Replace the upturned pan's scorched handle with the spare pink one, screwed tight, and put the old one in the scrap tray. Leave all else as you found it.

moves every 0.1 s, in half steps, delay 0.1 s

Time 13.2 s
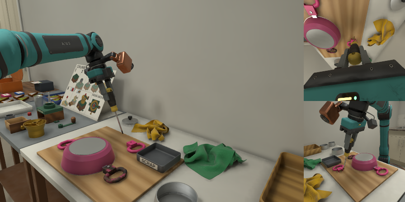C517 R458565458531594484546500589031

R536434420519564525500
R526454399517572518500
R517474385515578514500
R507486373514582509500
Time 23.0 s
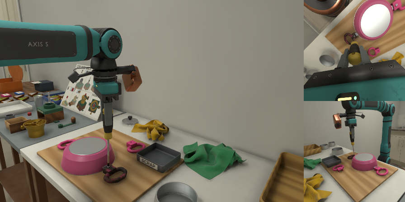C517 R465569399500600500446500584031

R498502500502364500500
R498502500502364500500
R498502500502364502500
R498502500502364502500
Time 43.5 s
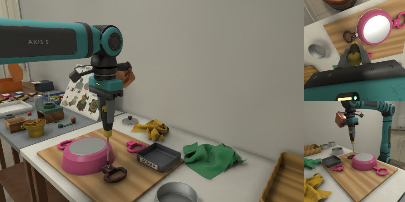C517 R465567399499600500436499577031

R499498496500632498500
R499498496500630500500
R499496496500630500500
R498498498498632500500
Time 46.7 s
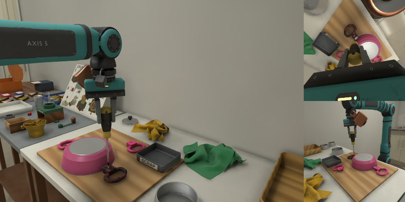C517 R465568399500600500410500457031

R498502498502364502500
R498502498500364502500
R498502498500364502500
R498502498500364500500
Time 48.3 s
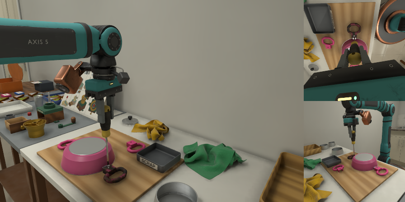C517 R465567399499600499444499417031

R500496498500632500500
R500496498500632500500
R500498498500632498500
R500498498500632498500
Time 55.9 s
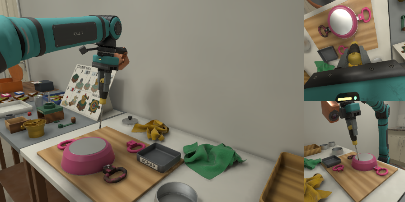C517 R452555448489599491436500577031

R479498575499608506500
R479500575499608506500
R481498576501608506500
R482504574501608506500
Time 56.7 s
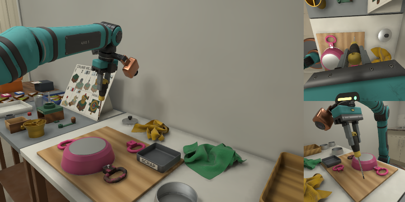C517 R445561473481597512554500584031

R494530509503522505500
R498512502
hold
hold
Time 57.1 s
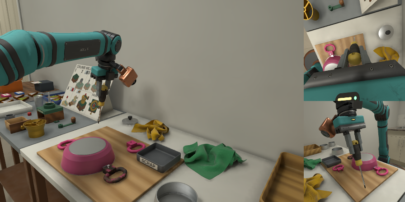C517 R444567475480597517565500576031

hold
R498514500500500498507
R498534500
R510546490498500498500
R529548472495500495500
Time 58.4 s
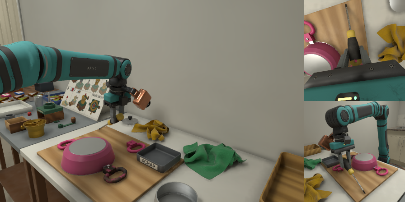C517 R464595459494600505565500576032

R524582477
R514558485
R506528491
R501512494498500498520
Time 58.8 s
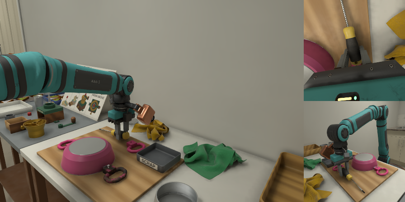C517 R469611455499600500565500576032

R500500498
hold
hold
hold
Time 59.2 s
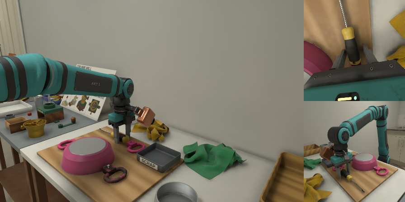C517 R469612454500600500565500576052

hold
R498474498
R499450496
R499416494
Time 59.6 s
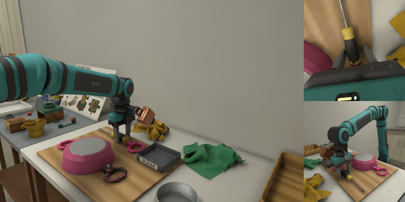C517 R469612454500600500565500576052

R499400485502498500497
R498408463
R495434431500498500497
R492466398500500500500
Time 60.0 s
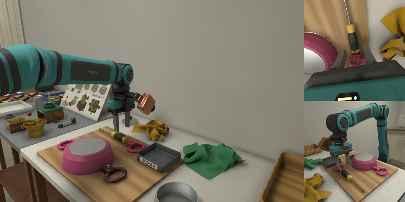C517 R469596452500600500565499576049

R490484377500500500497
R490494367
R488496366500500500497
R488498366
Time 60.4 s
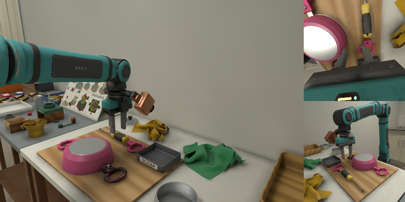C517 R468592432500600501564499576043

R488498366500498500497
R489500371
R491504383498498500497
R495518419498500500500
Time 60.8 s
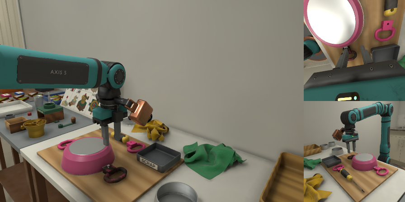C517 R466592409500600501564499577037

R497530458498500500497
R499528487
R498514498500500500497
hold
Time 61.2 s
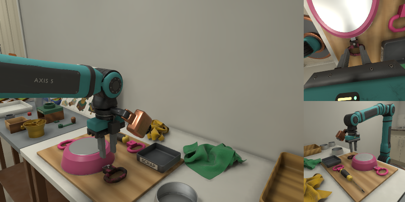C517 R465597399500600500564500577031

R498496498500500500497
hold
R498500500500500500496
R498512500
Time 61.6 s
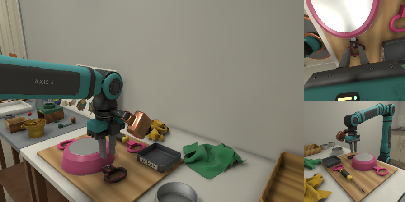C517 R465597399500600500564500577025

R498526500498500500500
R498536500
R498538500
R498534500
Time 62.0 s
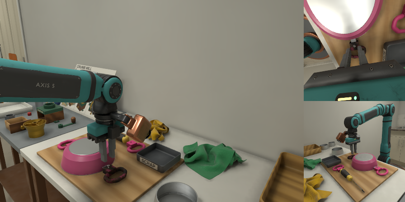C517 R465601399500600500564500577021

R498528498
R500518498
R500508498
hold
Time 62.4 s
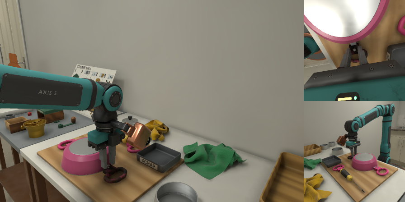C517 R465607399500600499564500577021

hold
R498498500500500500496
hold
R498500498500500500496
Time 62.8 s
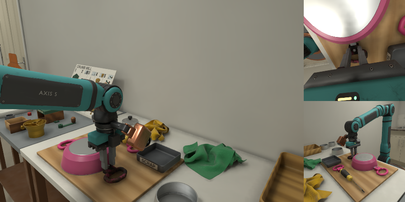C517 R465607399500600499564500577017

hold
R500498498500500500497
hold
R500498500500500500497
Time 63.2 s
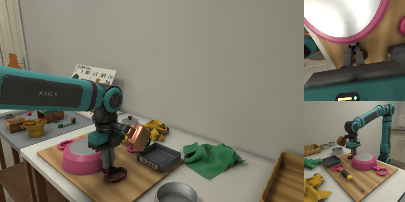C517 R465608399500600499564500577010

R498498498
hold
hold
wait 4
R498486498
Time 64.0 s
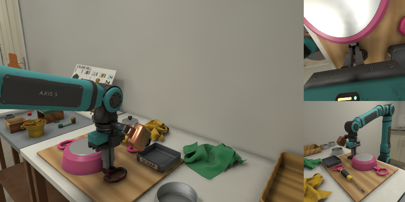C517 R465607399500600499564501577008

R498476498502500498500
hold
R498488500
R500496500
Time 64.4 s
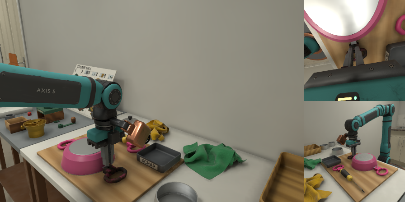C517 R465605399501600500564499577008

hold
hold
R498476498
R500452502500500502500
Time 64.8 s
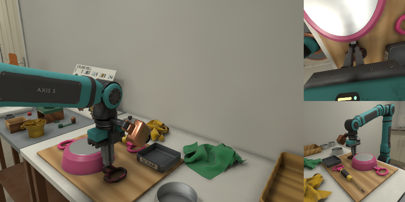C517 R465604399501600500564499577008

R504432517
R514432540
R524454575
R535476604
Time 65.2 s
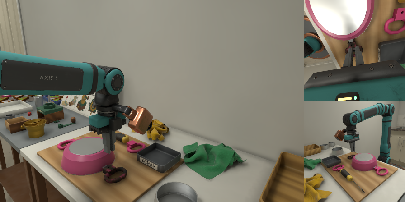C517 R467594403500600500564500577008

R541494622
R542498628
R542498626
R541502622
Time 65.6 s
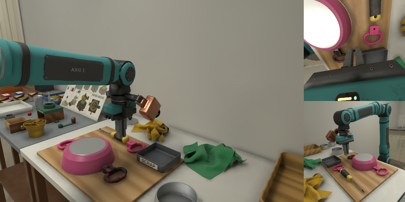C517 R474592425500600499564501577008

R532520597
R521540570
R513552536
R505550513
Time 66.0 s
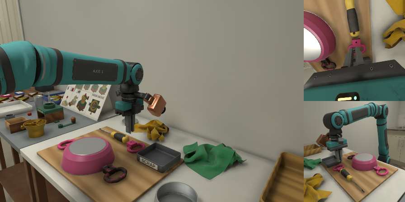C517 R479597442500600499564501577008

R502534500
hold
hold
R499498496
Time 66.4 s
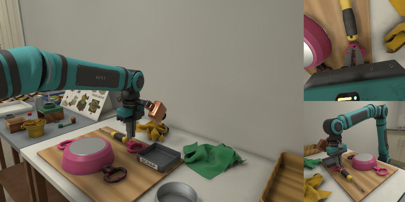C517 R480603443500600500564500577008

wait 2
R498502498
R498506498
R498510498
R500510498
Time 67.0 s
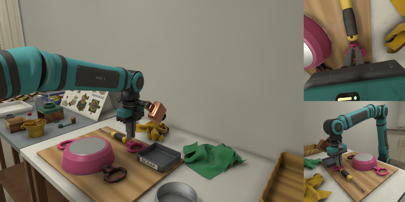C517 R479604443500600500564500577008

R500512498
R500512498
R498510498
R498510498
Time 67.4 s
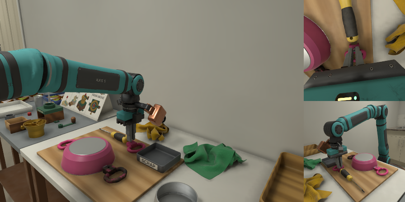C517 R480606443500600500564500577008

R498508498
hold
R500500498500500500514
hold
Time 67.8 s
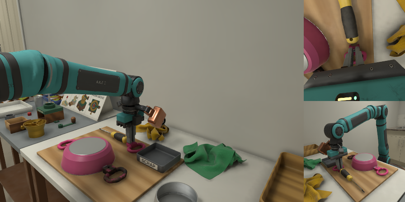C517 R479608443500600500564500577008

hold
hold
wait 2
R498474498
R499450496500500498500
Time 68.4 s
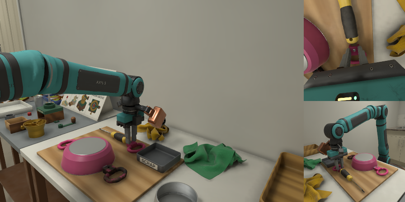C517 R480608443500600500564500577022

R496422489
R495410478500500498507
R483428447
R472456414500500500507
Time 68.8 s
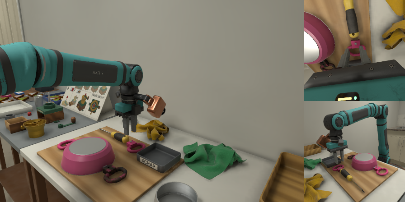C517 R479595441501600500564500577029

R461482387
R460492376502502500507
R458498376
R458498376500500500507
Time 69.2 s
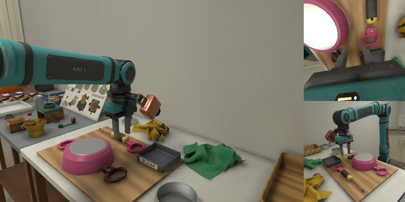C517 R473592422501600501564499577043

R459502380
R464506392
R475520427
R488530463
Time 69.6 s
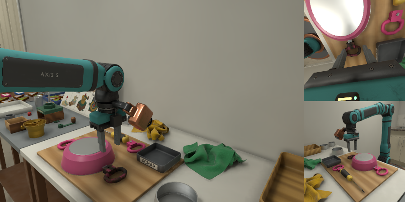C517 R466593402501600501564499577050

R496526489
hold
hold
hold
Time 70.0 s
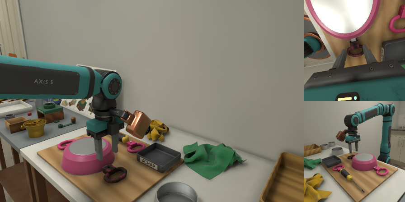C517 R465597399501600500564499577050

hold
R498516498500502502500
R498534498500502502497
R500550500
R500552500
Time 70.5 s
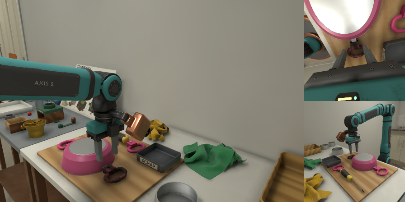C517 R465600399500600500565500576050

R500546500
R498536498
R498520498
hold
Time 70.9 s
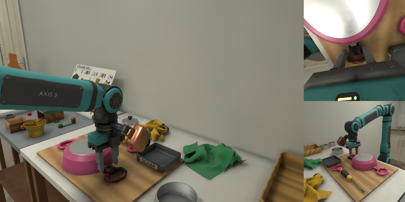C517 R465609399500600500565500576047

hold
R498498500500500500496
hold
R500500500500500500496
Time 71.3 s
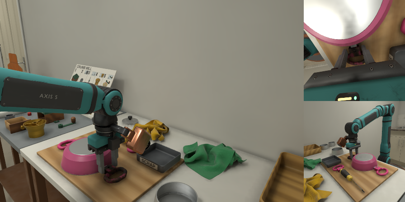C517 R465610399500600500565500576043

R500500498
R500498498500500500496
R498498498
R498498498500500500496
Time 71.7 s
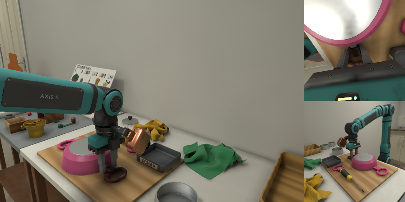C517 R465610399500600500565500576035

R498498498
R498498498500500500496
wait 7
R498500500
hold
hold
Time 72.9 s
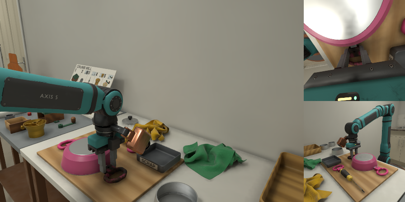C517 R465610399500600500565500576032

R498478500
R500454500
R504420501
R511406506
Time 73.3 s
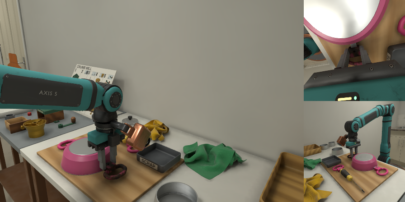C517 R465605399500600500565500576032

R538420523
R567450541
R593478559
R604492568
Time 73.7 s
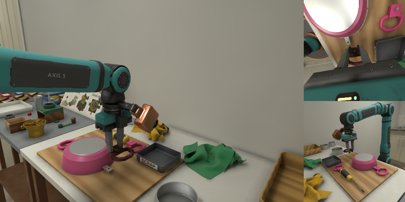C517 R473593404499600500565501576032

R608496569
R606500568502498498500
R597508560
R581520551
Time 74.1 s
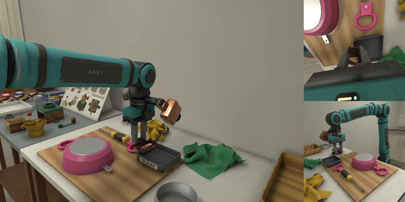C517 R492593417499600500564501577032

R550532532
R524538513
R504528501
hold
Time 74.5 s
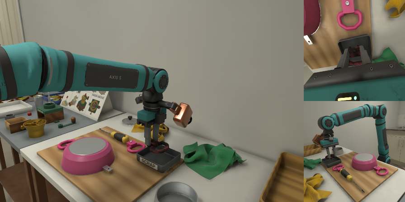C517 R500599423500600500564500577032

hold
hold
R502512498
R505524497
R505534495
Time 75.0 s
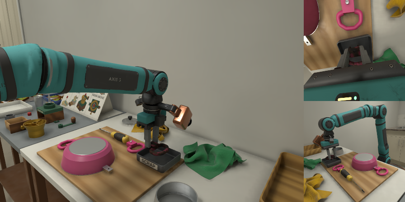C517 R500600423500600500564500577032

R503534495
R501530496
R498524498
R498514498
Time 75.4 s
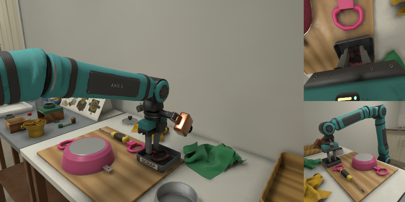C517 R501607422500600500564500577032

R498506500500502500514
hold
hold
hold
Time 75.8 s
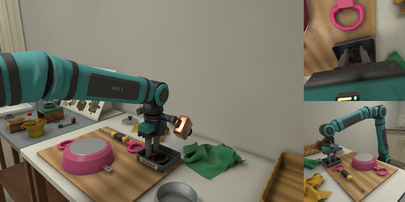C517 R501609422500600500565500576032

hold
hold
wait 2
R498476498
R498454498
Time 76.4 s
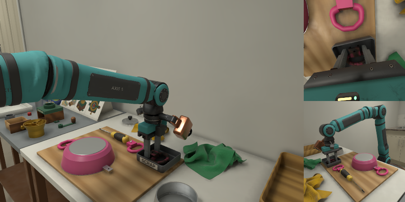C517 R501609422500600500565500576046

R496424499
R490412506500502500500
R470424526500506500500
R446450550498508500503
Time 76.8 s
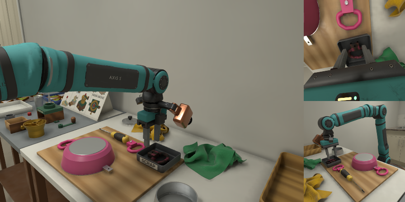C517 R500596423500600500565500576046

R425478570498510500500
R415492580500510500500
R417500578500510500500
R425506570502510500500
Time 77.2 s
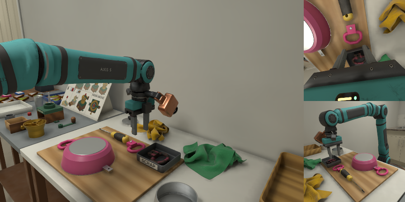C517 R487592436500600499570500572049

R451520547
R475530521502504500500
R493524503
hold
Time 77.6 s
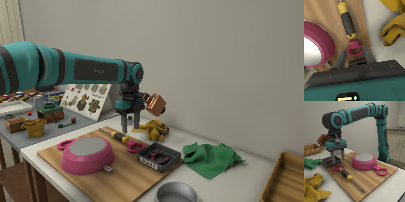C517 R479596444500600500573500569049

hold
hold
R501516496500502502500
R501534496
R500550498
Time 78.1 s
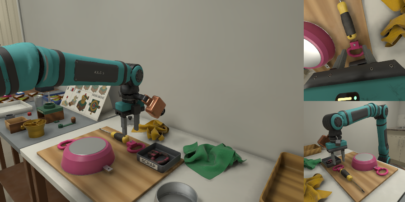C517 R479598444500600500573500569049

R498550498
R498542498
R499534496
R500520498
